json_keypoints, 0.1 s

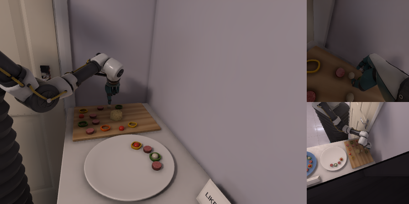R 573 -104 63, 0 0 -100, 68 74 0, 20, tips 15 22 124, 15 72 126, 6 43 74, -10 40 66, -21 39 60. Base. Camera -52 -700 432, 82 43 -39, 50 -86 11
{"arm": {"points": [572.9, -104.3, 182.7, 559.1, -118.9, 62.7, 586.5, -89.3, 62.8], "thumb": [15.1, 22.2, 124.2], "index": [15.1, 71.8, 125.7], "middle": [6.3, 43.3, 74.1], "ring": [-10.3, 40.2, 65.8], "little": [-21.0, 39.1, 59.5]}, "base": [0.0, 0.0, 0.000]}

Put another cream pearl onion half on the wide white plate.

{"arm": {"points": [572.8, -105.1, 171.6, 559.2, -119.5, 51.5, 586.3, -90.1, 51.6], "thumb": [15.0, 23.0, 124.2], "index": [15.0, 71.6, 125.6], "middle": [5.5, 43.4, 73.7], "ring": [-10.4, 40.4, 65.8], "little": [-20.7, 39.3, 59.9]}}
